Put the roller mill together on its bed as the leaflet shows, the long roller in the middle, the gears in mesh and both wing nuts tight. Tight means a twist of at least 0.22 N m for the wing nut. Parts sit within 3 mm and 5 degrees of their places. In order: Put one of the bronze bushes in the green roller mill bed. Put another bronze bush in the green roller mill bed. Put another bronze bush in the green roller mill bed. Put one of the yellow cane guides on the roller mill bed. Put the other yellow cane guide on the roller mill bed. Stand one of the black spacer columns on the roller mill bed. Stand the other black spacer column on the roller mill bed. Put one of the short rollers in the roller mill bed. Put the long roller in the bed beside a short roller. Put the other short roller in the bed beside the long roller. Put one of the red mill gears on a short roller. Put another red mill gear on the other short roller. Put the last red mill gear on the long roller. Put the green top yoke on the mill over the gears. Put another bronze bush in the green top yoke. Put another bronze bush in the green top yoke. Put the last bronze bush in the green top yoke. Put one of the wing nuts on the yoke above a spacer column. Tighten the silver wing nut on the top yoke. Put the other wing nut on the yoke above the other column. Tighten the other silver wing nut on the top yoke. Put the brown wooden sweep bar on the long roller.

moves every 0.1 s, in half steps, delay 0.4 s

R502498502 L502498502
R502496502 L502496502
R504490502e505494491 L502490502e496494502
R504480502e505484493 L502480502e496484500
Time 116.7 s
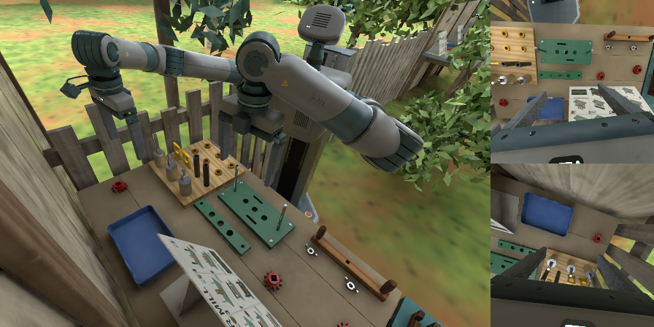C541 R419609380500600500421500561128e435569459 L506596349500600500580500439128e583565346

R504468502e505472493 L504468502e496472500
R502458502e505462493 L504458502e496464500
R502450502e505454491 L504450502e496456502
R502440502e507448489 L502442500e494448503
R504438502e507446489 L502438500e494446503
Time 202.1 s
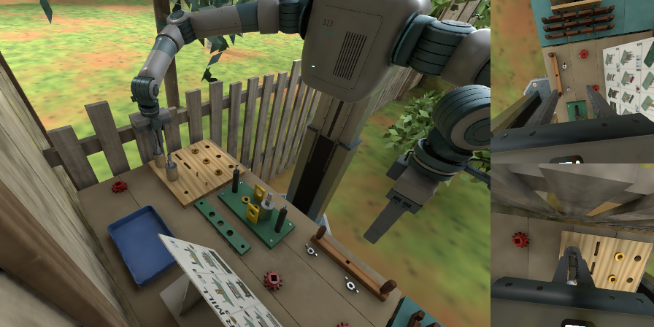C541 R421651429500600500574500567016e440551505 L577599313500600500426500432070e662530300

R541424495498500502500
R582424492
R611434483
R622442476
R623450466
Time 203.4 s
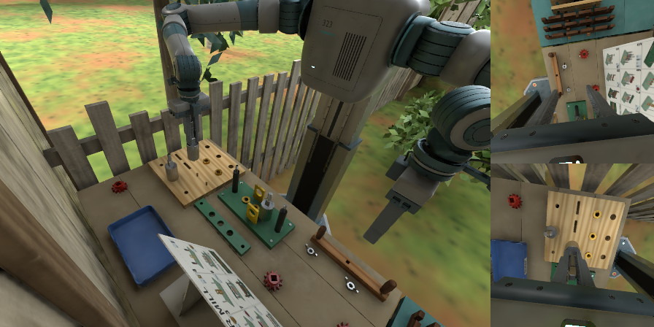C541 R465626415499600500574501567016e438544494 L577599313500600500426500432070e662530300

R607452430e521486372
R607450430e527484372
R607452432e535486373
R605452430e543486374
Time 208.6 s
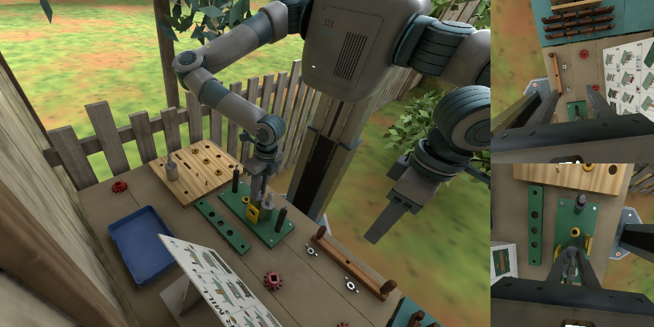C541 R522648376500600500574500567030e460565433 L578599313500600500426500432070e662530300

R451416524
R417454536e450456567
R392486546e445470590
R381504550
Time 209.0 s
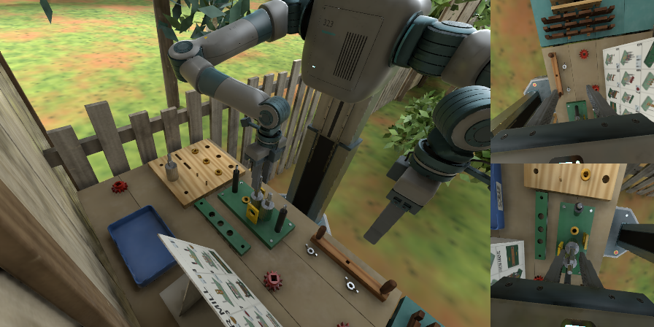C541 R521631377500600499574501567040e456555433 L578599313500600500426500432070e662530300

R379506552
R379506552
R379506550
R379508550
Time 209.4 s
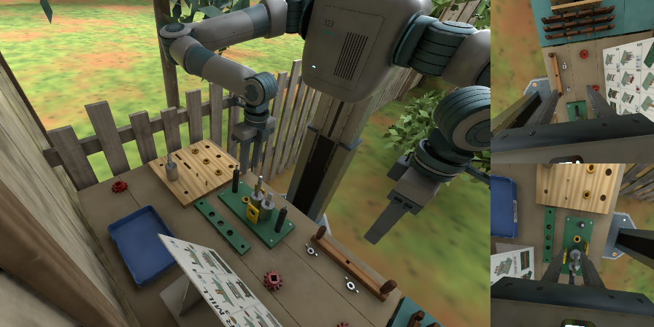C541 R506623383500600500574500567040e447548447 L577599313500600501426500432070e661530300

R377508552
R377506552
R379506552
R379506552e491484575
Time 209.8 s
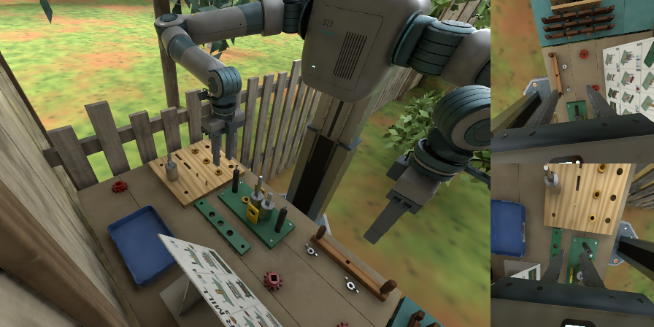C541 R484625392500600500574500567040e441546467 L578599313500600500426500432070e662530300

R381508550
R381506548
R396512544
R428524532
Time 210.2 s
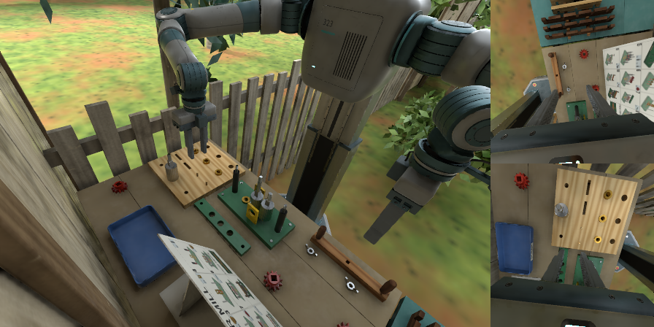C541 R464626399500600500574500567040e438545480 L577599313500600500426500432070e662530300

R459530519
hold
R496506502500498502500
hold
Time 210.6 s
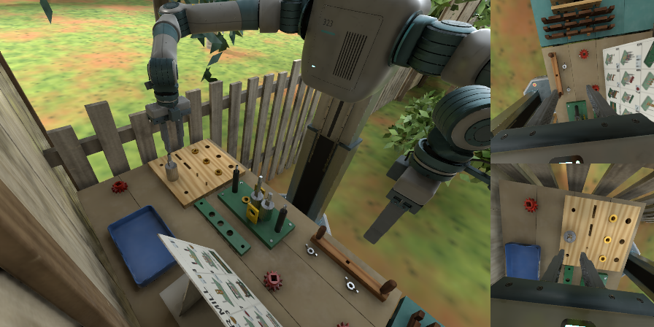C541 R441629409500600500574500567040e438543493 L577599313500600500426500432070e662530300

hold
hold
R502524502
R502552502
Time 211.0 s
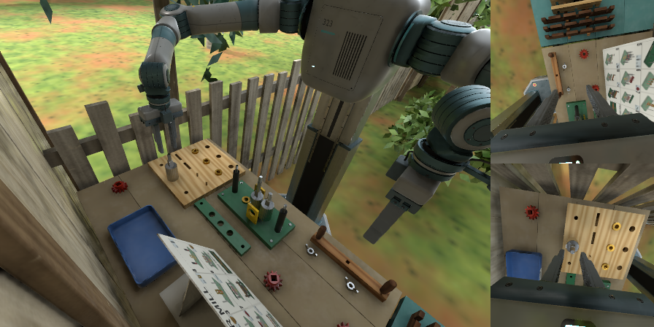C541 R438632410500600500574500568040e438544493 L577599313500600500426500432070e662530300

R502580504
R502586502
R502574504
R502550502
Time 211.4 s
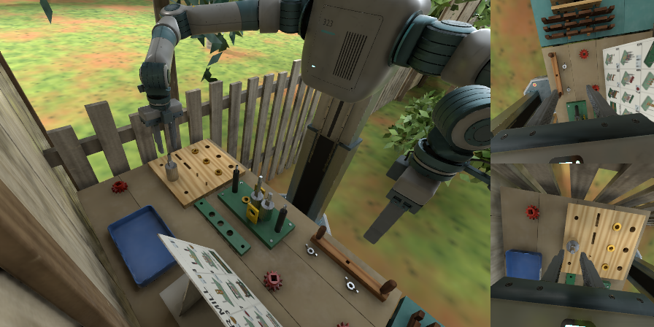C541 R438634410500600500573500568040e438546493 L577599313500600500426500432070e662530300

R500524502
R502510502
Re499496494
R502498502500500500460
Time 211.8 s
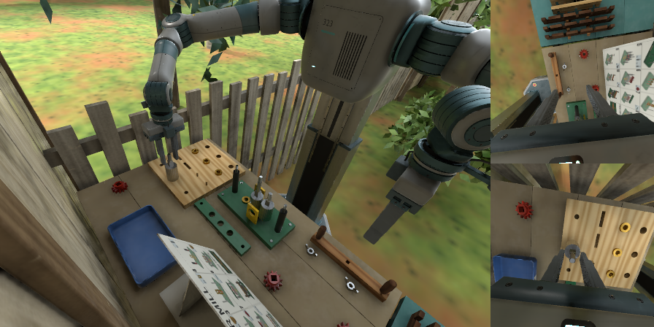C541 R438649410500600500574500568040e440553491 L577599313500600500426500432070e662530300

hold
hold
hold
R502494502
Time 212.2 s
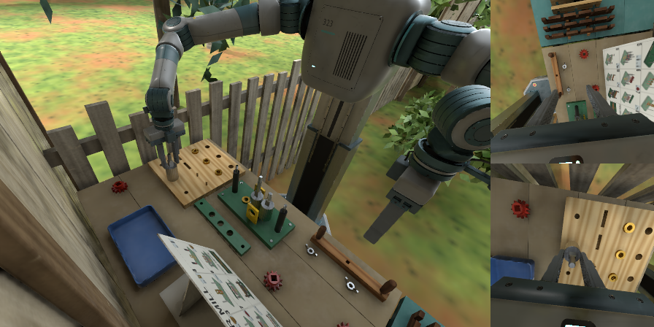C541 R438651410500600500574500568039e440553490 L577599313500600500426500432070e662530300

R502472502
R506446499500498500500
R532430482500496500500
R567434466500494500500
R594446451500490500500
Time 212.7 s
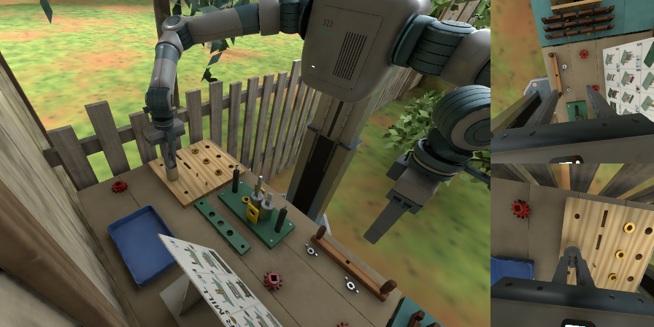C541 R438651410500600500573500568016e440553491 L577599313500600500426500432070e662530300

R606456442498490500500
R610462441498488498500
R612466443500488498500e508498418
R611466447500488500500e510494415
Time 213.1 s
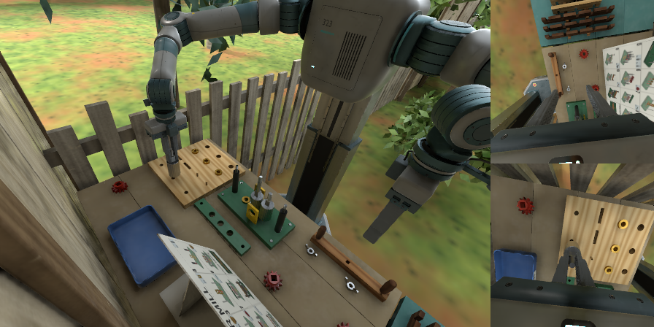C541 R445641407500600500572500570016e439549487 L577599313500600500426500432070e662530300

R615468449500490500500e515496411
R617466451498490500500e518498414
R618468456500488500500e523500410
R619466464500488500500e527500411
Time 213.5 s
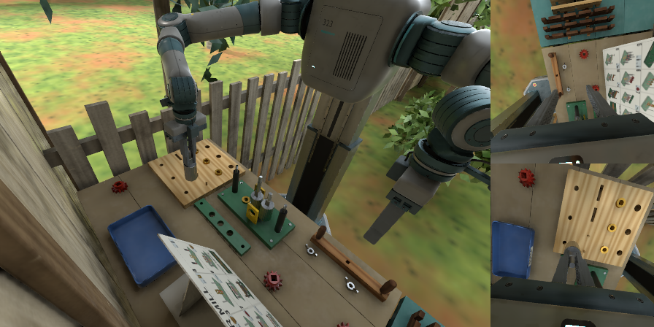C541 R465635396500600500566500575016e440549473 L577599313500600500426500432070e662530300

R620468472500488498500e531502413
R622468490498490498500e529500425
R618474508498490498500
R595500517500492500500
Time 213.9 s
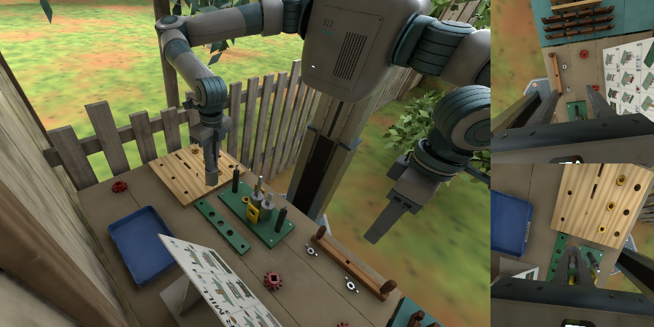C541 R486630386499600500561500579016e444549457 L577599313500600500426500432070e662530300

R565530516500494500500
R533558512
R511570507
R502566504
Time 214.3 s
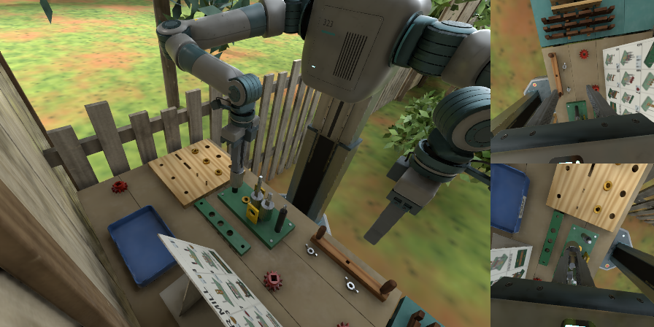C541 R507625384500600500556500583016e449550444 L578599313500600501426500432070e662530300

R500552504
R502530504
hold
hold
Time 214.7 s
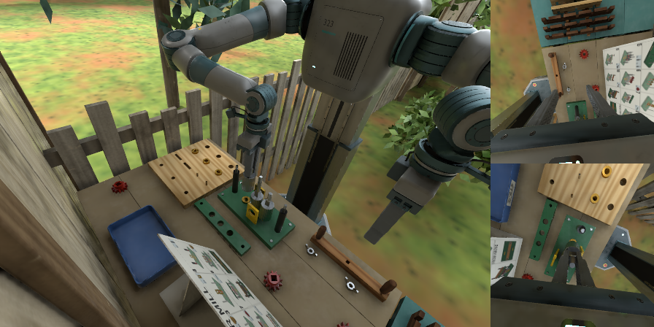C541 R513636386500600500554500584016e452558443 L577599313500600500426500432070e662530300

hold
hold
R500498502
R500502502
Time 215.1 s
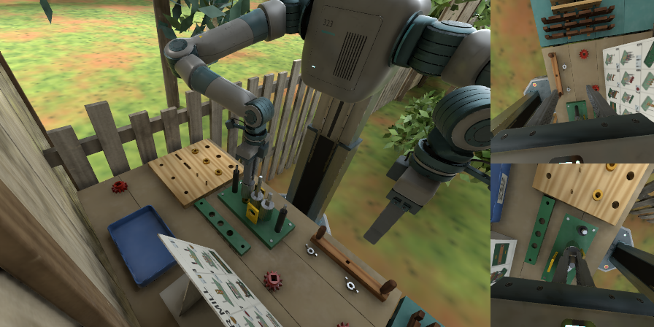C541 R513642386500600500554500584016e452561443 L578599313500600500426500432070e662530300

R500506504
R500508504
R500508504
R500508504
R500508502
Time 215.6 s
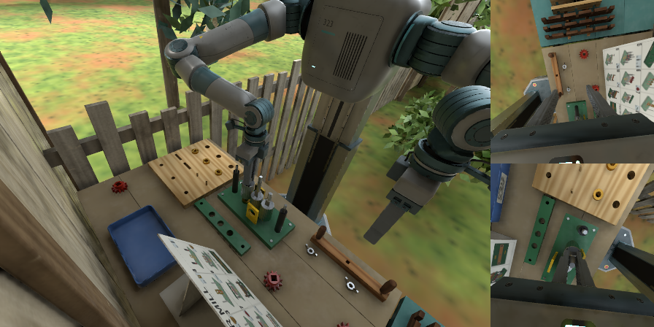C541 R513643386500600500554500584016e453562444 L577599313500600500426500432070e662530300

R500508502
R500508502
R502508504
R502508504
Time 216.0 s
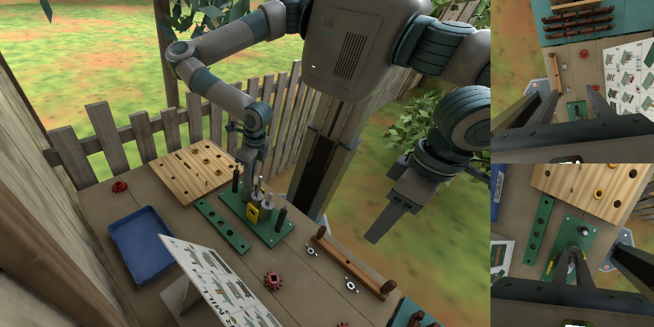C541 R513646386500600500554500584016e453563444 L578599313500600500426500432070e662530300

R502508502
R500506502
R500502502
hold
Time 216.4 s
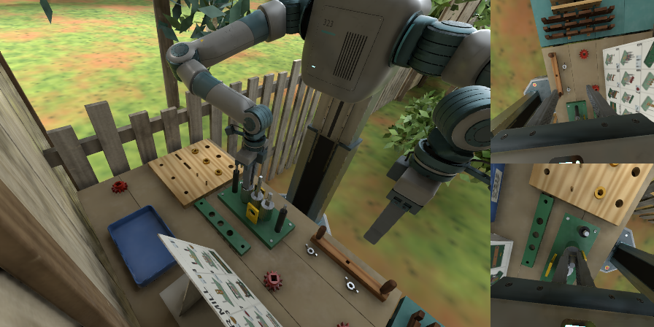C541 R513648386500600500554500584016e453564444 L578599313500600500426500432070e662530300

hold
R500494502
hold
hold
hold
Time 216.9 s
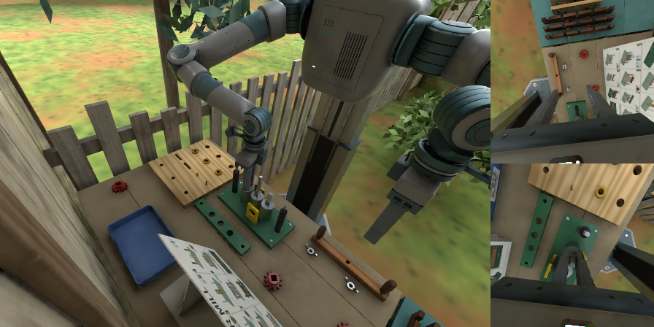C541 R513649386500600500554500584016e454565444 L577599313500600500426500432070e662530300

R502498504500500500515
R502498504500500500514
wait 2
R500494502
R500472502
R500444502
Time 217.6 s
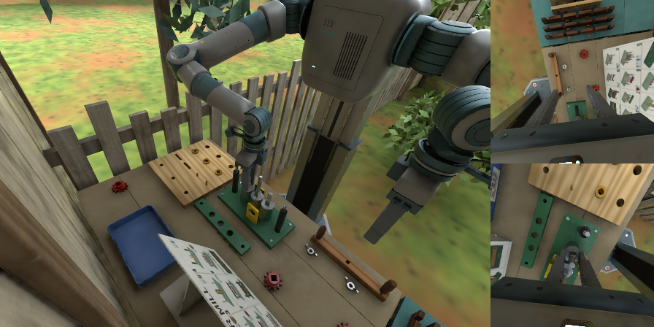C541 R513649386500600500554500584030e454565444 L578599313500600500426500432070e662530300

R498410504
R487396507500500500526
R454416515
R417454524
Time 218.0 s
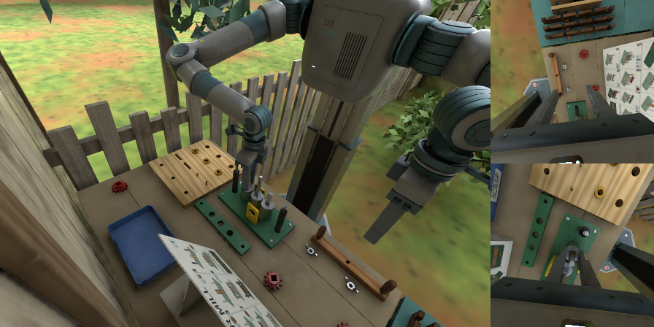C541 R513646386500600500554500584030e454564444 L577599313500600500426500432070e662530300

R390490531500502500500
R381512534
R379520534500504500500
R379524534e476490582
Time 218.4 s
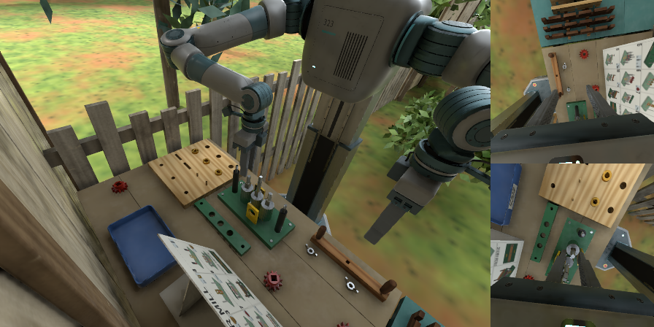C541 R506630387500600500554500584030e448553449 L578599313500600501426500432070e662530300

R379524534e481490576
R377524534500502500500e483488575
R377524534500504500500
R377522534
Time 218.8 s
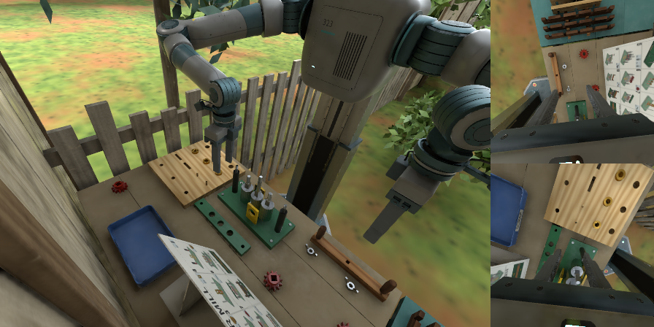C541 R487633393500600500555500583056e443551462 L577599313500600500426500432070e662530300

R377524534
R379524534500502502500
R379524532500504502500
R379524532
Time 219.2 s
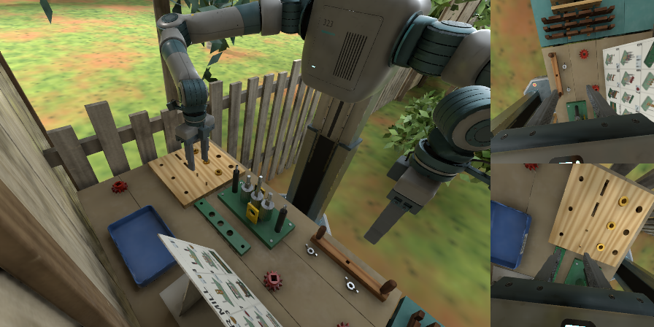C541 R465637398501600500557499582056e440549476 L578599313500600500426500432070e662530300

R379524532500504502500
R379524534
R377522534498504502500
R381524532
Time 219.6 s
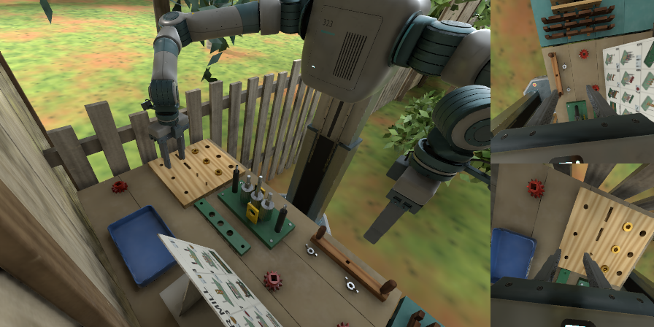C541 R440643404501600500558499581056e439550486 L577599313500600500426500432070e662530300

R392536529
R410548526500502502500
R444554515
R473548507
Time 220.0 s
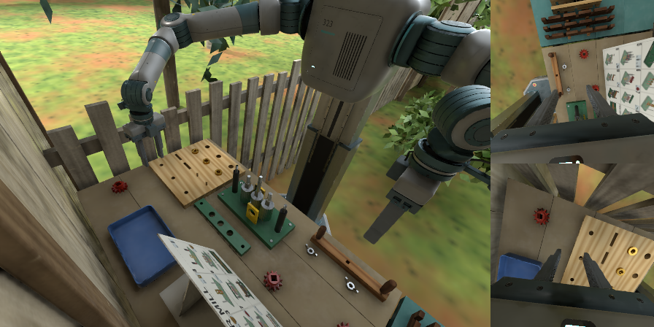C541 R417647410501600500560500580056e439551488 L577599313500600500426500432070e662530300

R494532501
hold
hold
hold
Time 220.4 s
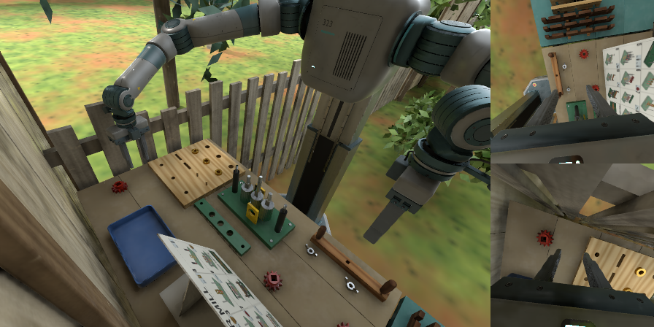C541 R405657414501600500561499579056e440556484 L577599313500600500426500432070e662530300

hold
hold
hold
hold
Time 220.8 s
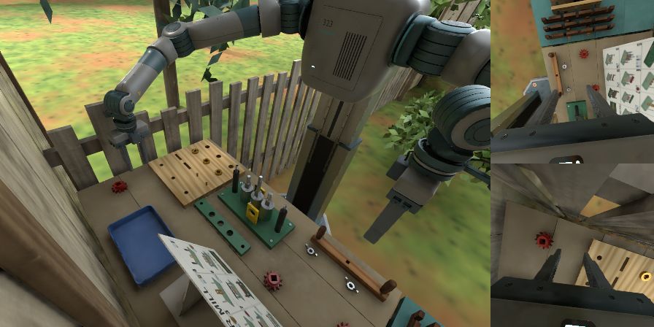C541 R405658414500600500561500579056e441557484 L577599313500600500426500432070e662530300

R502498500
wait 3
B501500500
B508500500
R502498502 B520501499
B531502499
B538502499
B540501499
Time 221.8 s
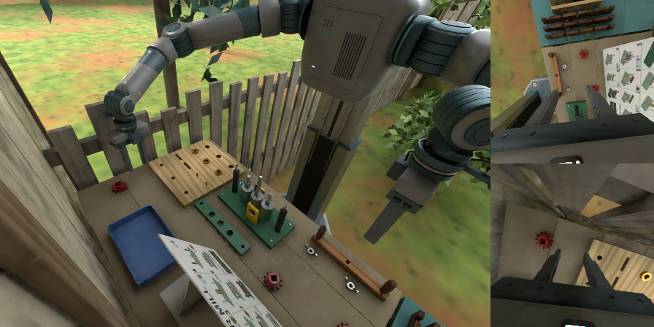C541 R405658413500600500561500579056e441557484 L577599313500600500426500432070e662530300

B536501499
B526501500
B513501500
hold
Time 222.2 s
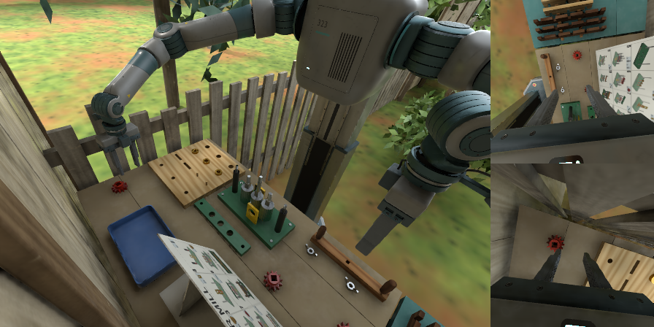C541 R395659403500600500561500579056e429558472 L567599303500600501426500433070e649530288

hold
hold
hold
hold
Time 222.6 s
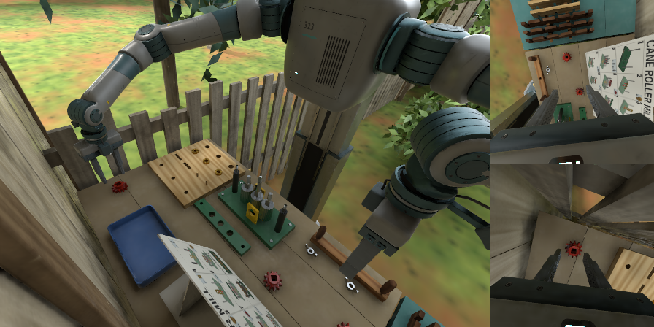C541 R388659397500600500561500579056e424557469 L560599296500600501426500433070e645530283

hold
hold
hold
hold
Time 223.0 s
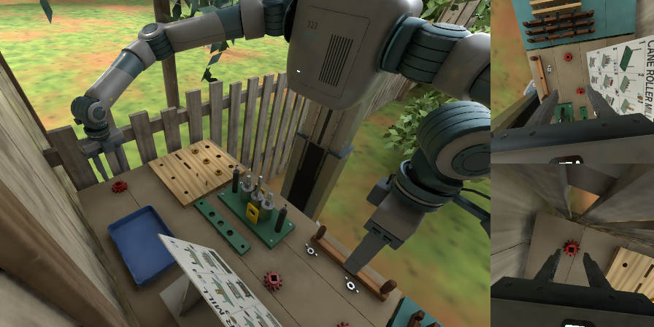C541 R388658398500600500561500579056e424557467 L560599297500600500426500433070e644530283

hold
hold
R502510500
R504520498
